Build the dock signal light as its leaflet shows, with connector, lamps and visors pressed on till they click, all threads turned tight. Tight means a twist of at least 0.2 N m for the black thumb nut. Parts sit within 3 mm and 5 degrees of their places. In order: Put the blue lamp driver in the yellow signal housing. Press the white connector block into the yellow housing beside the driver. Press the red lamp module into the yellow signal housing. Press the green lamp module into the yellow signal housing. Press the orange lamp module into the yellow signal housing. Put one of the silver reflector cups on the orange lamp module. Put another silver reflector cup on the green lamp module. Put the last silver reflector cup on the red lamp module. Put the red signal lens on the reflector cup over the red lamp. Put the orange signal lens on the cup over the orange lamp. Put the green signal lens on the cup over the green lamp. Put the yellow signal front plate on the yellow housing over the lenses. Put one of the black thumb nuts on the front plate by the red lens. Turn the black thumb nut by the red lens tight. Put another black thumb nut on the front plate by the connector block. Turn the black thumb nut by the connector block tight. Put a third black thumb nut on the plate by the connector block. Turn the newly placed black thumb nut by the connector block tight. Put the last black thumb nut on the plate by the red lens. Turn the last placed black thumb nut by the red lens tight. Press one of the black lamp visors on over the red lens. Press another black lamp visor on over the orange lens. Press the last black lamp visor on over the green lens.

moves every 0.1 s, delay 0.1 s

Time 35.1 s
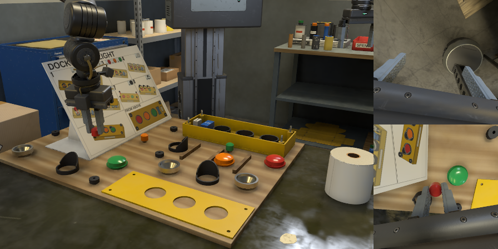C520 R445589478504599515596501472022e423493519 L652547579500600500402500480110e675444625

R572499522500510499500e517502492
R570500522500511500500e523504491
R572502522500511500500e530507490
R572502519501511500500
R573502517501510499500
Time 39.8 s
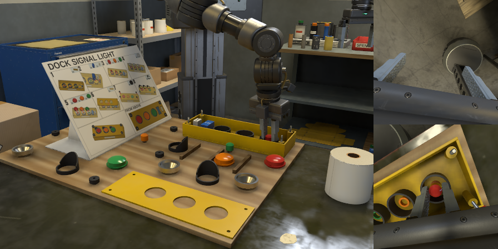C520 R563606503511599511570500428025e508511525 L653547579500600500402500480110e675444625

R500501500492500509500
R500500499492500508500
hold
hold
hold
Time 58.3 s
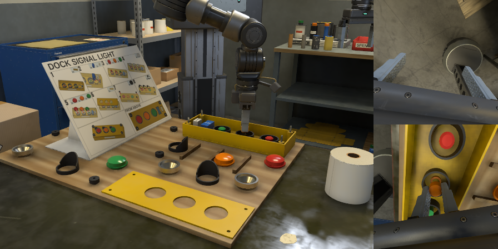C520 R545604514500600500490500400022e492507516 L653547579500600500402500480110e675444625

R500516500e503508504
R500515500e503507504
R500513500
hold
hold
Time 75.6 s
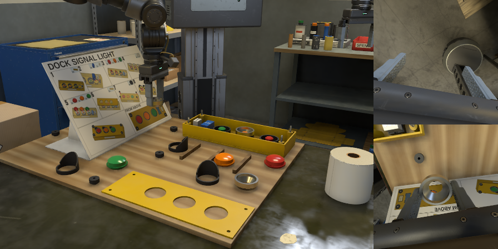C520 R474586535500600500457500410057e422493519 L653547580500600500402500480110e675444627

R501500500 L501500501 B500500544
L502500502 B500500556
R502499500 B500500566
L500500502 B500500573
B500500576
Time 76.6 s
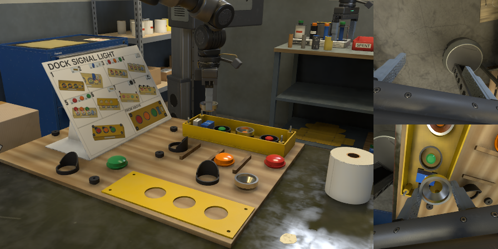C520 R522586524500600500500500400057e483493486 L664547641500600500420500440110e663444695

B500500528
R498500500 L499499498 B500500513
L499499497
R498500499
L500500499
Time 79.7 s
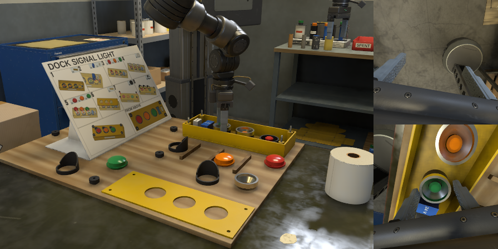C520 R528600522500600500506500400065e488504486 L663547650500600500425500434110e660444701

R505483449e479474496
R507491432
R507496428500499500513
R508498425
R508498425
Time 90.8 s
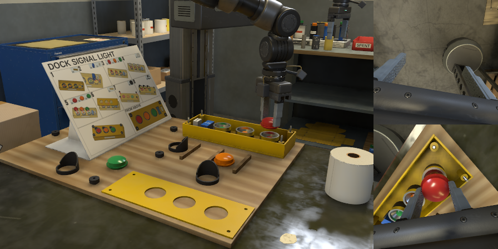C520 R562592503500600500541500409048e511496488 L664548650500600500425500434110e660444701

R499500500
Re501496500
hold
hold
hold
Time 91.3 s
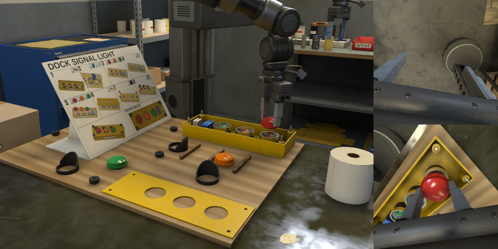C520 R562592503500600500541500409048e511495488 L663547650500600500425500434110e660444701

R499510500
R499520499
R500523500
R500517500
R500510500
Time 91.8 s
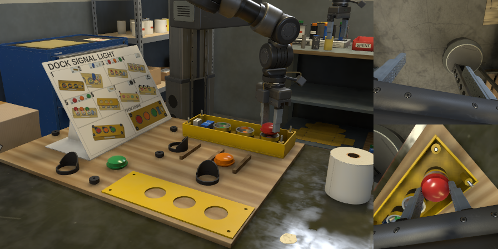C520 R562599503500600500541500409048e512500489 L663547650500600500425500434110e660444701

hold
hold
hold
hold
R500500500500500500510
hold
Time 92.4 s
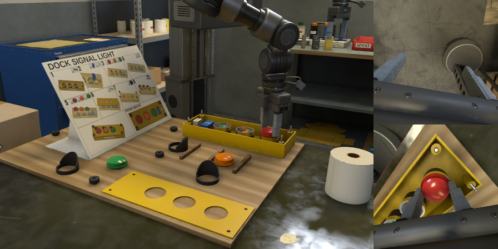C520 R562601503500600500541500409048e512500489 L663547650500600500425500434110e660444701

hold
hold
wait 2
R500484500
R496471497500502500500
R480471484500511500500
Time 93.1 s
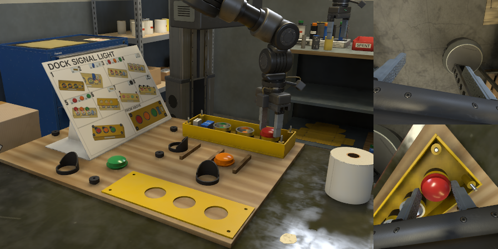C520 R562597503500600500541500409058e511497488 L663547650500600500425500434110e660444701

R460484471500522500511e456487489
R446497460500529500500
R442504456500531500500
R441508456501531500500
R446507459500530500500
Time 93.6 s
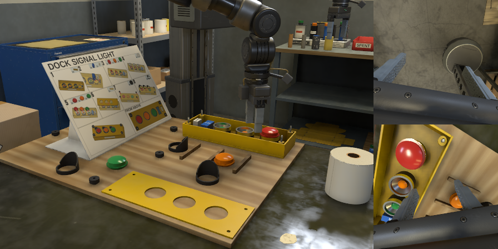C520 R541593487500600500503500400069e485495484 L663547650500600500425500434110e660444701

R458505468500524500500e461500502
R470504478500517501500e476498502
R484502488
R494501496500503500500
hold
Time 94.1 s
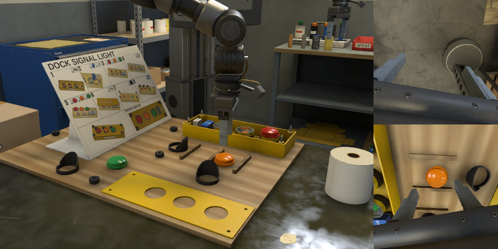C520 R525595476500600501473500404069e474495485 L663547650500600500425500434110e660444701

hold
R500499500
hold
hold
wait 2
R500511500
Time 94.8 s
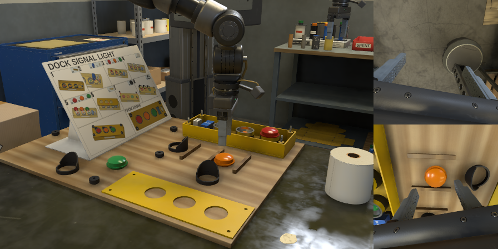C520 R525595476500600500473500404069e473495485 L663547650500600500425500434110e660444701

R500522500
R500531501
R500531501
R499526500
R499518500
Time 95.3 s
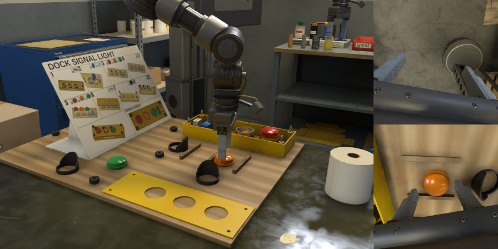C520 R525607476500600501473501404069e476502486 L663547650500600500425500434110e660444701

R500509500
hold
hold
R500500500500500500476
hold
hold
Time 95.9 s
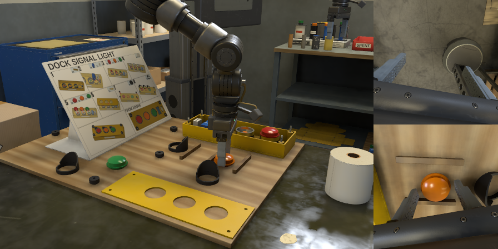C520 R525609476500600500473500404068e477504486 L663547650500600500425500434110e660444701

hold
hold
hold
R500499501500500500496
hold
hold
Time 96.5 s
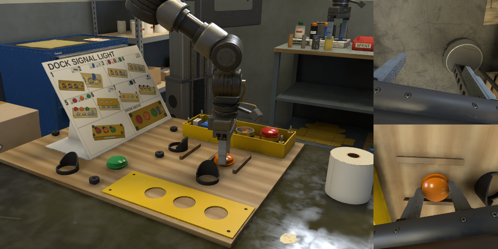C520 R525609476500600500473500404048e477504486 L663547650500600500425500434110e660444701

R500500500
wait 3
R500485500
R502471503
R509462516e498478497
R517465533e506482497
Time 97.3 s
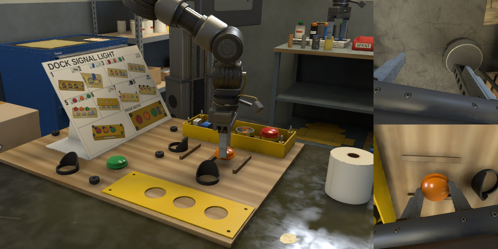C520 R526601478500600500473500404048e475499485 L663547650500600500425500434110e660444701

R525474549e519488497
R530485557
R533491562
R531494559
R525496549
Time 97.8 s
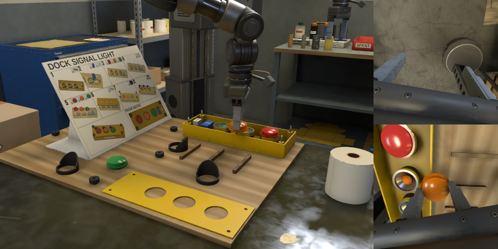C520 R540593504500600500473500404048e489498485 L663547650500600500425500434110e660444701

R518497536
R510498519
hold
hold
hold
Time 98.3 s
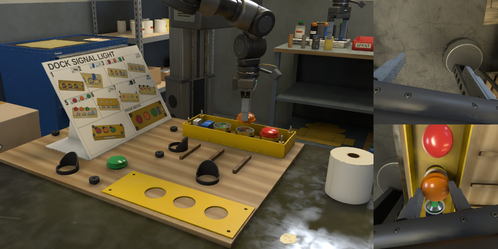C520 R545592513500600500473500404048e497499485 L663547650500600500425500434110e660444701

R500500500
hold
R501501501
hold
hold
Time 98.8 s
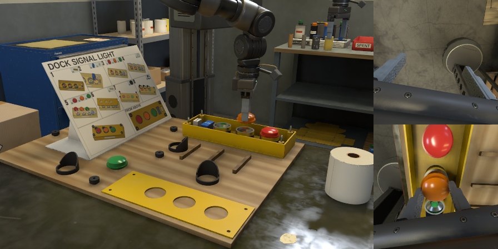C520 R545592513500600500473500404048e498499485 L663547650500600500425500434110e660444701

hold
R499510500
R499520501e503509502
R499523501e503514503
R500518500e502510502
R499510500e499507501
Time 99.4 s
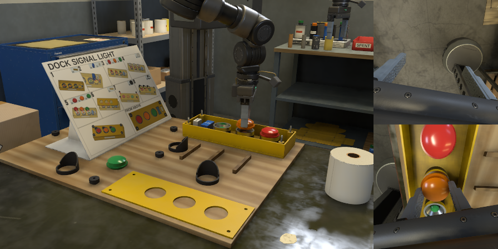C520 R545599514500600500473500404048e498503486 L663547650500600500425500434110e660444701

hold
hold
R500500500
hold
R500500500500500500510
hold
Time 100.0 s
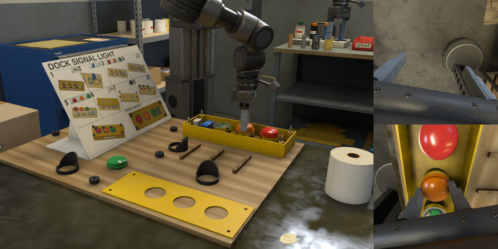C520 R545600514500600500473500404048e498504486 L663547650500600500425500434110e660444701

hold
hold
hold
hold
R499486499
R494474497
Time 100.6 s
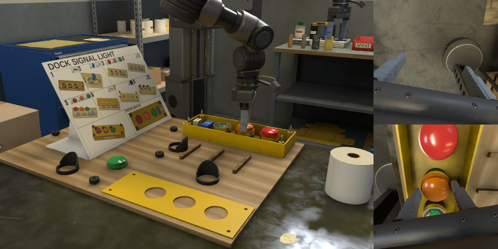C520 R545599514500600500473500404058e498503486 L663547650500600500425500434110e660444701

R477473489500499500500
R456483481500498500500
R441493473500497500500
R436499471500496500512e428492504
R434502470500496500500e427492510
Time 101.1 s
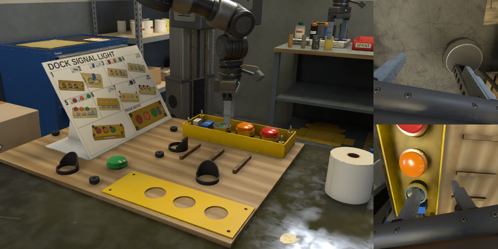C520 R525592505500600500476500403058e474497485 L663547650500600500425500434110e660444701

R434502470500496500500e427490515
R434502470500497500500
R433503470500497500500
R433503470500497500500
R433503470499496501500
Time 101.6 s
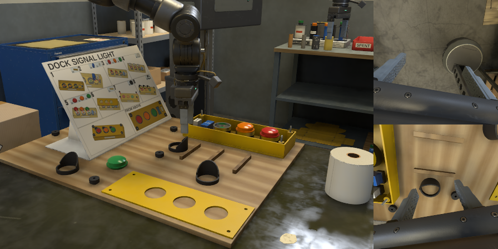C520 R493593490501600501482501402070e441493496 L663547650500600500425500434110e660444701

R433503469499496501500
R434503470499496500500
R435503471500497500500
R438503472500497500500
R449502477500497500500
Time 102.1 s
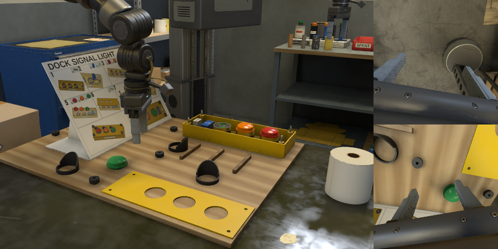C520 R461594476500600501488501401070e422491508 L663547650500600500425500434110e660444701

R464501483
R480500491
R493500496499499501500
hold
R501500500
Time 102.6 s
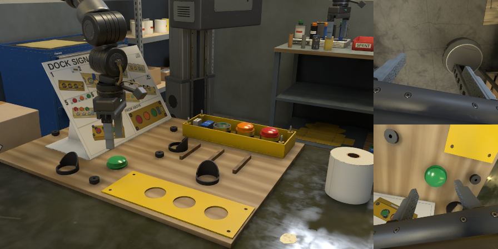C520 R451595472500600500490500400070e419491511 L663547650500600500425500434110e660444701

hold
R500506500
R500517500
R500527500
R500532501
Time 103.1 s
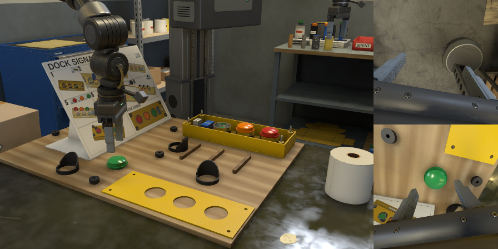C520 R451600472500600500490500400070e422492509 L663547650500600500425500434110e660444701

R500529501e513507489
R500522501e511504491
R500512500
hold
hold
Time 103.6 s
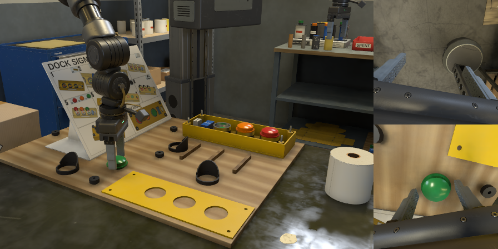C520 R451610472500600500490500400070e426494505 L663547650500600500425500434110e660444701

R500500500
R500500500500500500475
hold
hold
hold
hold
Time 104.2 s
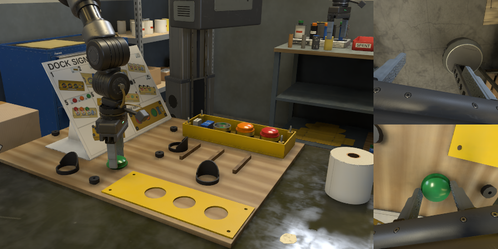C520 R451610472500600500490500400048e426494505 L663547650500600500425500434110e660444701

hold
R500500500500500500496
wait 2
R504486502
R510472507
R525466517
R539471528
R553479536
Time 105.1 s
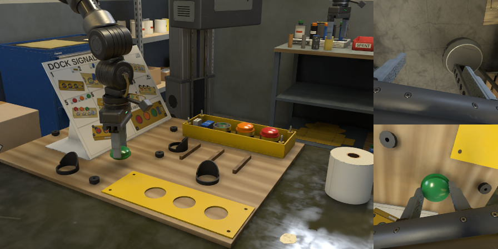C520 R457600476500600500490500400048e422492508 L663547650500600500425500434110e660444701

R558487539
R561493541
R561496542e539506473
R562496543e549505469
R562496543
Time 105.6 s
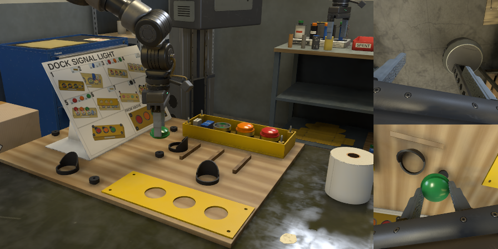C520 R486595495500600499490499400048e437494498 L663547650500600500425500434110e660444701

R563496544
R562497543
R562496542e584510478
R559496541e586507484
R549497534e576504492
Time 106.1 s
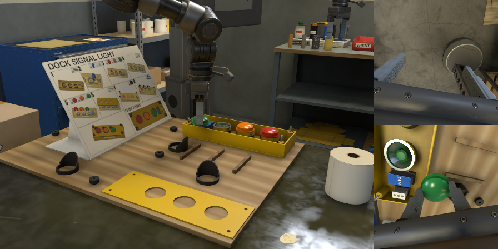C520 R516593515500600500491500400048e474498485 L663547650500600500425500434110e660444701

R535498525
R519499514
R507499505
hold
hold
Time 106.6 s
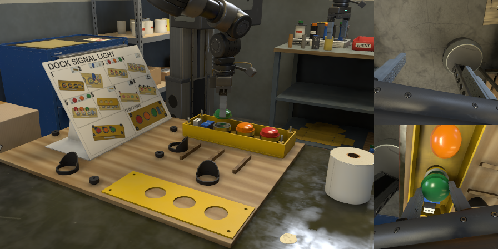C520 R528592524500600500490500400048e489499485 L663547650500600500425500434110e660444701

hold
hold
R500510501
R500520500
R499523500
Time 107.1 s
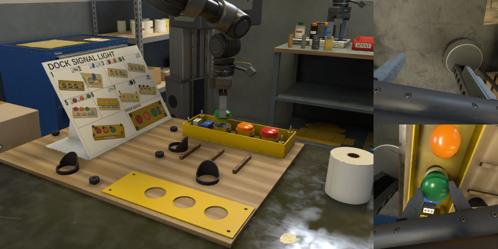C520 R528595524500600500490500400048e489502485 L663548650500600500425500434110e660444701

R500518499
R499510500
hold
R500500501
hold
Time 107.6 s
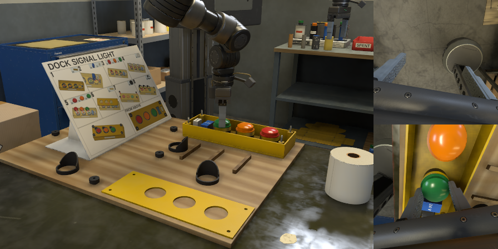C520 R528601524500600500490500400048e488505486 L663547650500600500425500434110e660444701

hold
R500500500500500500510
hold
hold
hold
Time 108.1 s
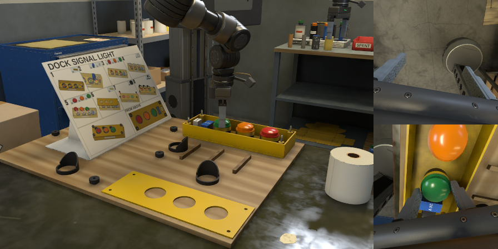C520 R528601524500600500490500400058e489506486 L663547650500600500425500434110e660444701

hold
hold
R500485499
R498472495500499500500
R491470477500493500500
R482480458500486500500
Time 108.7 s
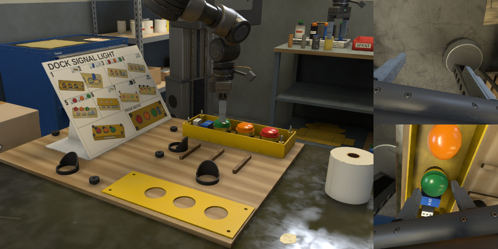C520 R527593521500600500493500400058e485500485 L663548650500600500425500434110e660444701

R476489442500480500500e444480502
R473495435500478500494e447483505
R472499432500477500500e454486507
R472500432500477500500
R473499432500476500500
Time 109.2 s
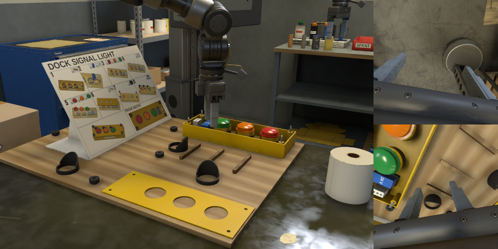C520 R514590491500600501528501404052e461492487 L663547650500600500425500434110e660444701

R473500431499476500500
R473500431499476500500
R472501431499476500500e500495500
R472500431499476500500e509494497
R473500432499476500500
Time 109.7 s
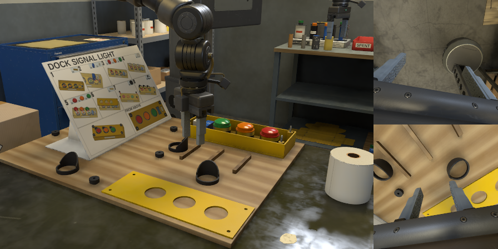C520 R501590458500600501563500422052e458490488 L663547650500600500425500434110e660444701

R474500434499476500500
R475500438499478501500
R480500450499483501500
R486500463499487501500
R494500480
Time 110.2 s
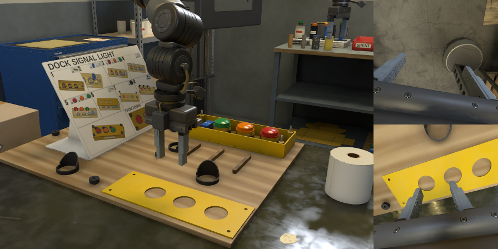C520 R489590431500600501584500445052e473493485 L663547650500600500425500434110e660444701

R499500493499497500500
hold
hold
hold
R500512500
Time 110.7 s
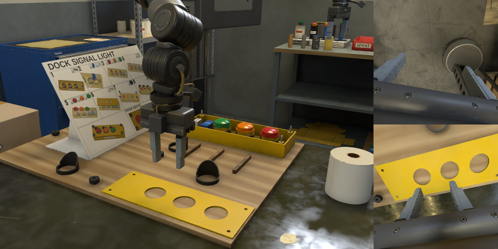C520 R489590430500600500585500448052e475494485 L663547650500600500425500434110e660444701

R500523500
R500533501500499501500
R501535500
R501536501500499500500
R500534501
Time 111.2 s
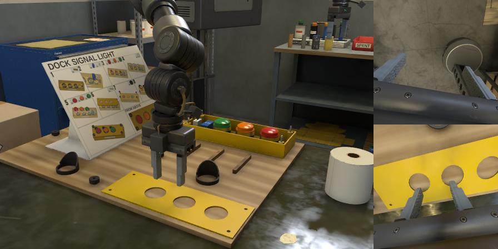C520 R489604430500600500586500449052e481505486 L663547650500600500425500434110e660444701

R500527500
R500519500
hold
R500503500
R500501500
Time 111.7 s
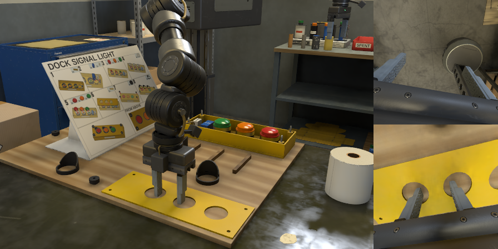C520 R489612430500600500586500449052e486513488 L663547650500600500425500434110e660444701

R500501500500500500468
hold
hold
hold
hold
